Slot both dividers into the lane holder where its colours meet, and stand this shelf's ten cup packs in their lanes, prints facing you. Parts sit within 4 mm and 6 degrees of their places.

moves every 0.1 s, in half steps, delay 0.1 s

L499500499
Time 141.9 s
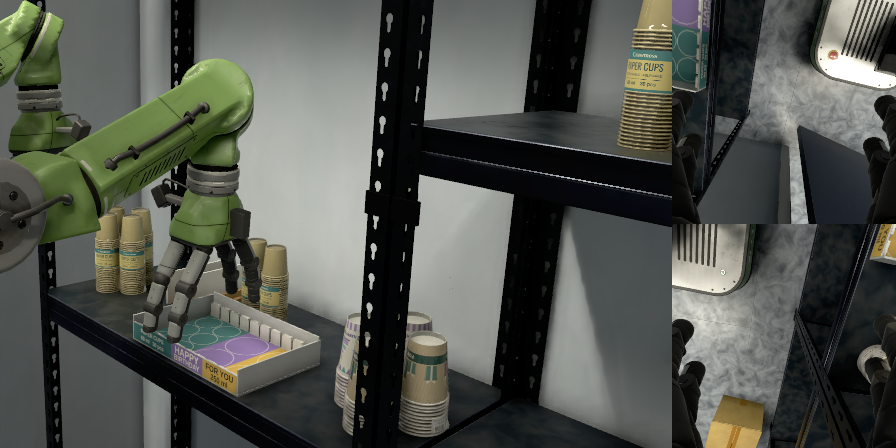C514 R463586466495600508552496585126t518426647i518574647m482574647r482426647e424542400 L400573517510599496446502416126t518574647i518426647m482426647r482574647e349539464

B503504501
R499498499 B509513504
B517526508
R497500509 B524537512
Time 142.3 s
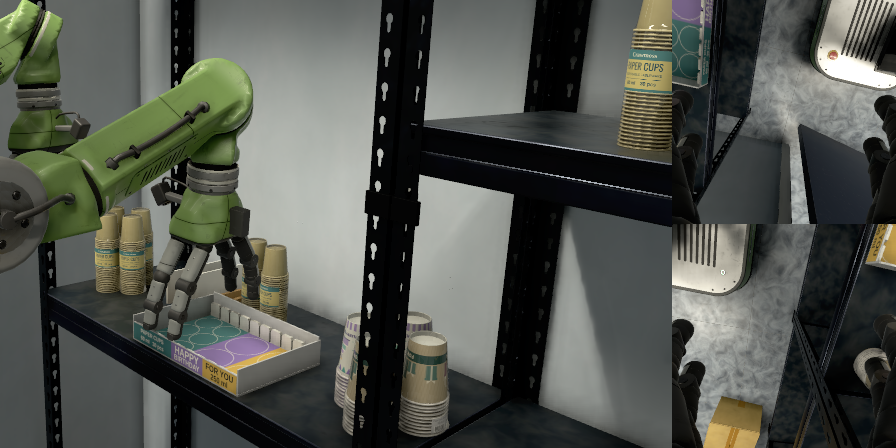C514 R462586470494599508551496586126t518426647i518574647m482574647r482426647e424542403 L398572520510599496447502415126t518574647i518426647m482426647r482574647e348539466

B530545515
B532549516
B532548516
B528543514
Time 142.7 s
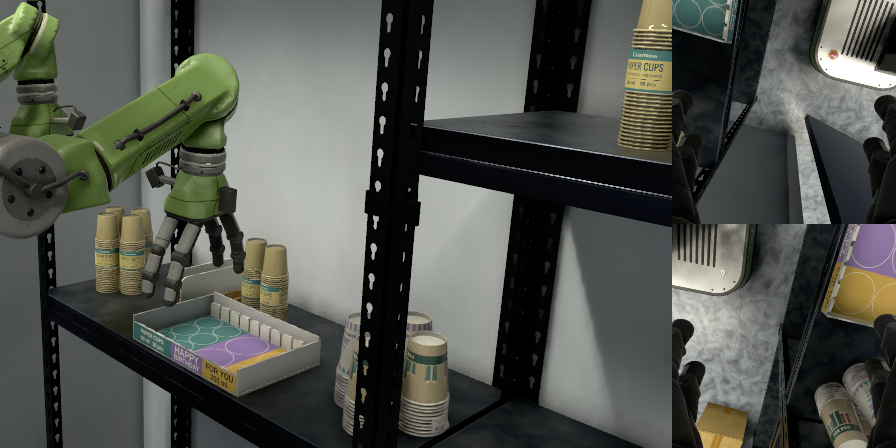C514 R454586498494600507547497588126t518426647i518574647m482574647r482426647e420542426 L388573545510599496450501413126t518574647i518426647m482426647r482574647e342539486

B523534511
B515523507
L503494489
hold
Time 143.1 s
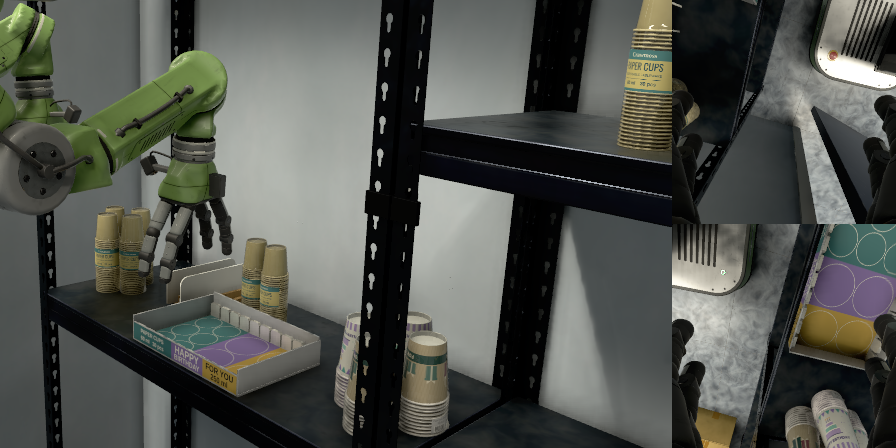C514 R448586516494600507545497589126t518426647i518574647m482574647r482426647e415542445 L381573562510599496453501412126t518574647i518426647m482426647r482574647e335539502

hold
hold
hold
hold
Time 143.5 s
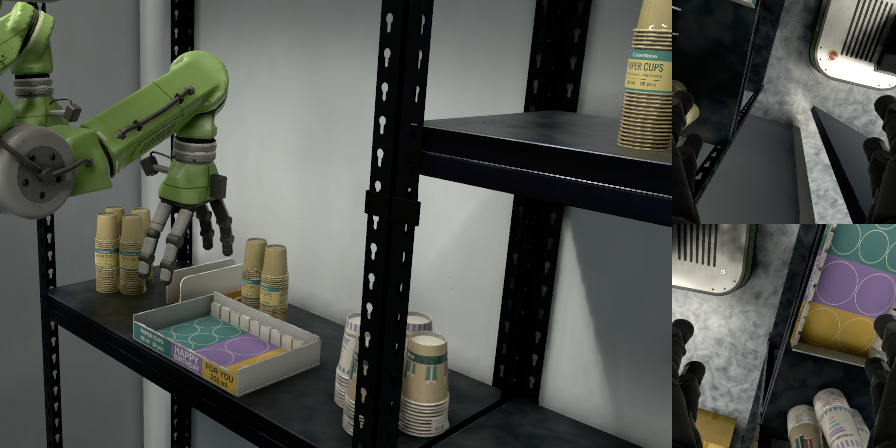C514 R449586514494600507545496589126t518426647i518574647m482574647r482426647e415542445 L382573559510599497453502412126t518574647i518426647m482426647r482574647e335538503

hold
hold
hold
hold
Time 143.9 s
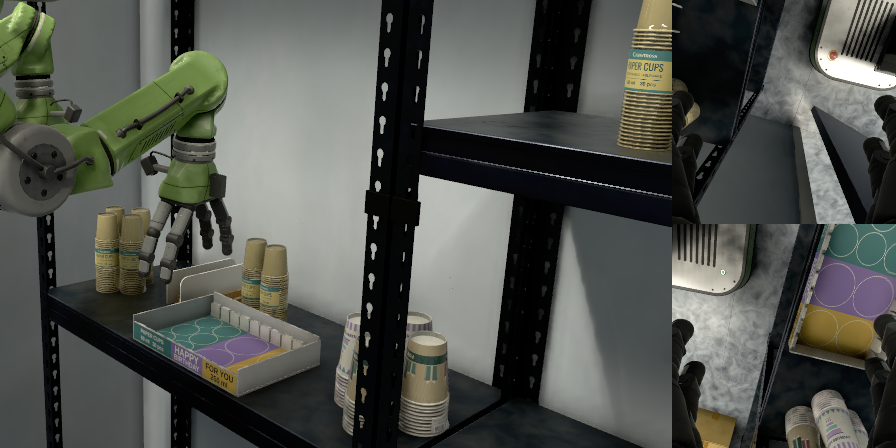C514 R449586515494600507545497589126t518426647i518574647m482574647r482426647e415542446 L381573560510599496453501412126t518574647i518426647m482426647r482574647e335539503

R500502497 L500502497
R500514500e500516500 L500514500e500516500
R499532501e500532500 L499532501e500532500
R500546500e500544500 L497546500e500544500
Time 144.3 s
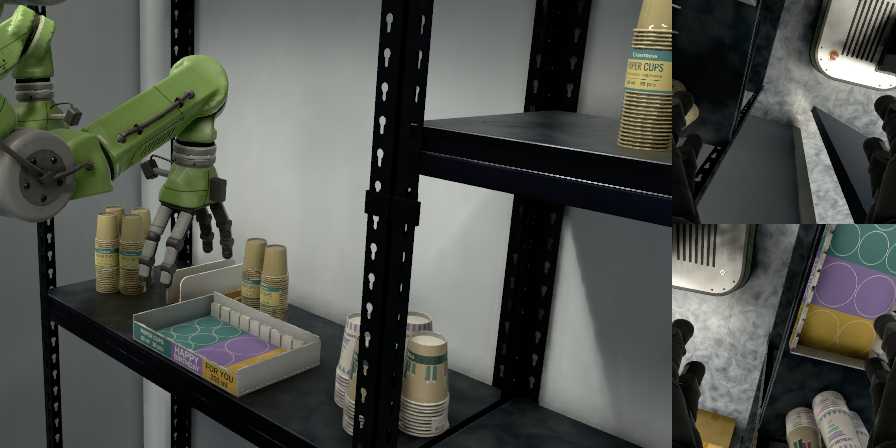C514 R449589515494600507545496589126t518426647i518574647m482574647r482426647e415543446 L382575560510599496453502412126t518574647i518426647m482426647r482574647e335540503

R499550499e499548499 L499550499e499550499
R499550499e499548499 L501548499e500550500
R499544499e500546500 L501544499e500546500
R499532499e501540501 L499534499e500536500
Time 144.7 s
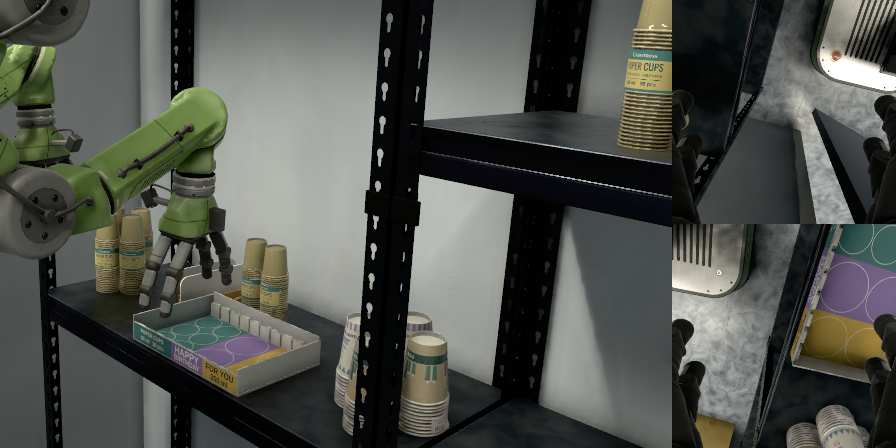C514 R449599515494600507545496589126t518426647i518574647m482574647r482426647e415553445 L382586560510599496453501412126t518574647i518426647m482426647r482574647e335550503

R500518500e501524501 L499518499e501522501
R500504500 Le500508500
hold
hold
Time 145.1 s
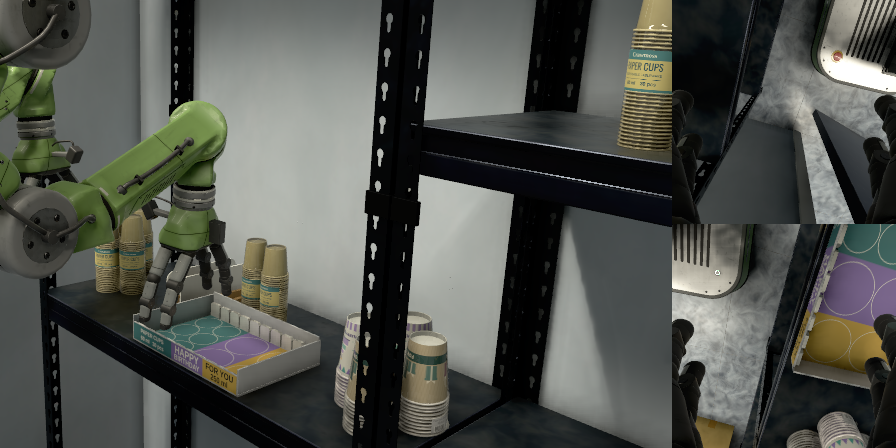C514 R449603515494600507545496589126t518426647i518574647m482574647r482426647e415559446 L382590560510599496453501412126t518574647i518426647m482426647r482574647e335555503

hold
R500500500497494503500t500501500i500499500m500499500r500501500 L500500500506510500500t500499500i500501500m500501500r500499500
R501498499493486504500t500507500i500494500m500494500r500506500 L501500499510524502500t500493500i500507500m500507500r500493500
R509490498493472495500t500512500i500488500m500488500r500512500e508496515 L500500497517538504500t500488500i500512500m500512500r500488500e489514491
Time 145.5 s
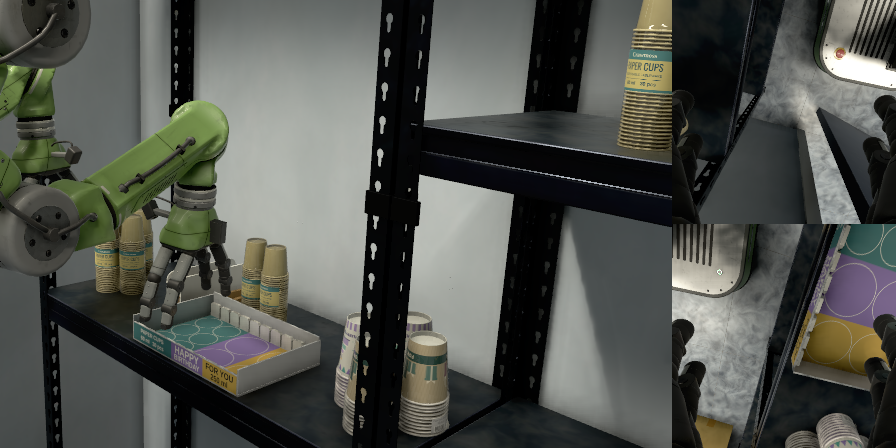C514 R449603515493600505542498591126t518427647i518573647m482573647r482427647e416558446 L382590560510600498448504415126t518573647i518427647m482427647r482573647e335556503

R519478494495458486500t500511500i500489500m500489500r500511500 L500500497525548504500t500489500i500511500m500511500r500489500
R537458488500454476500t500508499i500490499m500490499r500510499 L500500497528556504500t500492500i500511500m500511500r500489500
R555440483503454470500t500506500i500489500m500489500r500511500 L503500497528558504500t500494500i500511500m500511500r500489500
R566432481505458466500t500505500i500489500m500489500r500511500 L507504502527558506500t500495500i500511500m500511500r500489500
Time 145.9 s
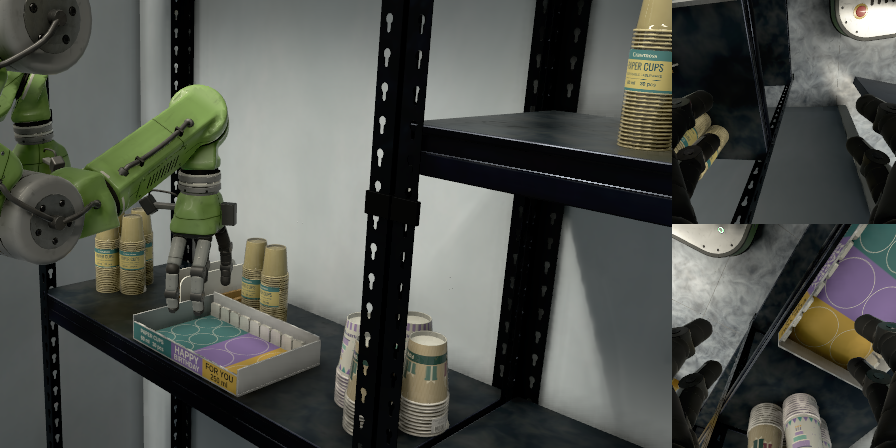C514 R457594513507600503509496600098t518442647i518556647m482556647r482444647e416554447 L382590560509598515418516446098t518558647i518444647m482444647r482556647e330560499

R570426480506462462500t500506500i500488500m500488500r500512500e496490493 L517508507527560506500t500495500i500511500m500511500r500489500e485536495
R570426480508466458500t500507500i500489500m500489500r500511500 L528512513528560504500t500493500i500511500m500511500r500489500
R570430480508466455500t500508500i500489500m500489500r500511500 L537516520528558504500t500492500i500511500m500511500r500489500
R563436481508468455500t500508500i500495500m500495500r500505500 L548522527528558504500t500491500i500511500m500511500r500489500
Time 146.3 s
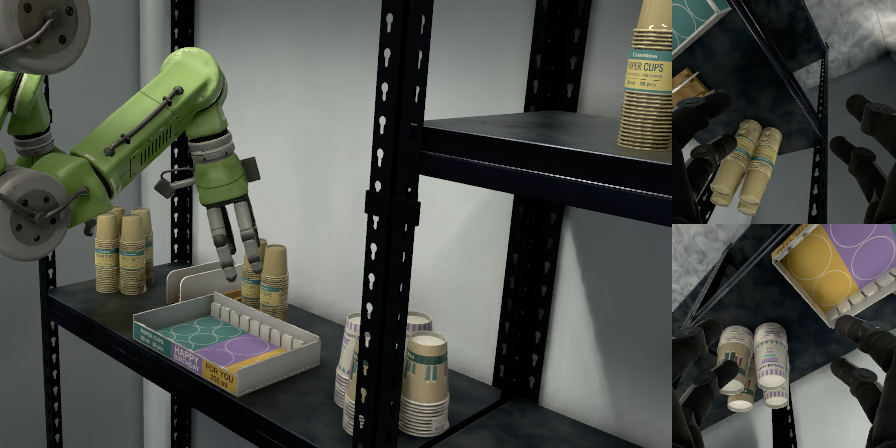C514 R473578509534593514480492598076t518450647i518542647m482542647r482458647e413554443 L388592564515594530402519491076t518550647i518458647m482458647r482542647e327567499

R553446482507470454500t500509500i500496500m500496500r500504500 L558528531528558504500t500491500i500512500m500512500r500488500
R540460485507474454500t500509500 L570532539528558504500t500491500i500512500m500512500r500488500
R529472490508476458500i500485498m500485498r500515498 L580534544528558504500t500491500i500512500m500512500r500488500
R514484495507484466500t500501500i500499500m500499500r500501500 L587538548527556503500t500489500i500513500m500513500r500487500
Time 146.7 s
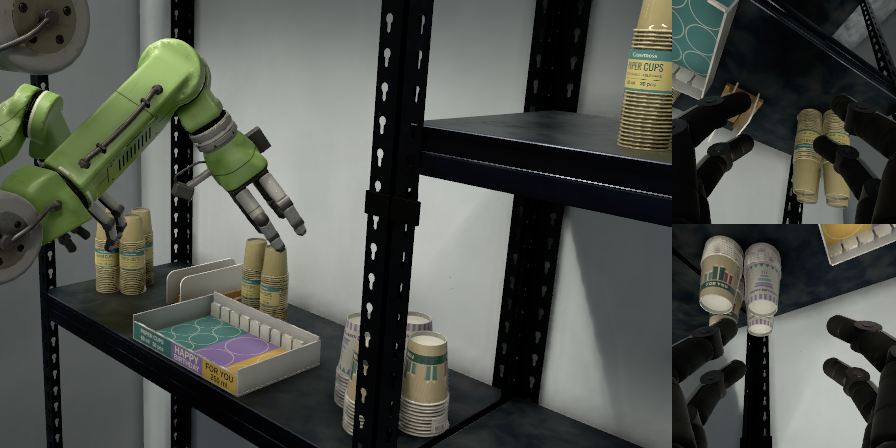C514 R482569506555579527460496592062t518460647i518538647m482538647r482462647e409558437 L401598571525589539406513531054t518540647i518470647m482470647r482530647e329571501

R506492497505492476500t500501500 L588538550525552501500t500488500i500513500m500513500r500487500
R500498500502496487500 L584536548523546501500t500487500i500506500m500506500r500494500
L577534544518538502500t500487499i500506499m500506499r500494499
L559526533511524501500t500496499
